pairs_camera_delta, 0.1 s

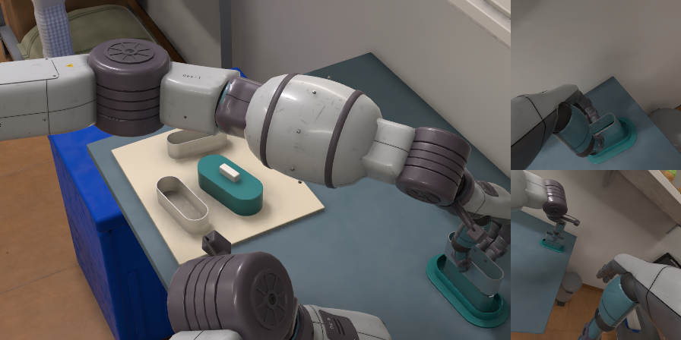R 89 244 865, 0 73 69, 98 -13 14, 119, tips 21 -14 152, 30 130 154, 6 130 155. L 339 132 1230, -2 73 68, -87 33 -37, 25, tips 22 -35 153, 29 -80 154, 6 -80 154. Base. Camera 1025, 0 -73 -69

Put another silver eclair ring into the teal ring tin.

R: position x=+0 y=-1 z=+0 | L: position x=+1 y=+2 z=+2 rotation rx=+0.0 ry=+0.7 rz=+0.0 grip=-15 thumb thumb_x=+1 thumb_y=-11 thumb_z=-3 index index_x=+0 index_y=+7 index_z=-2 middle middle_x=+0 middle_y=+4 middle_z=-1 | base forward=+0 left=+0 turn_left=+0.0
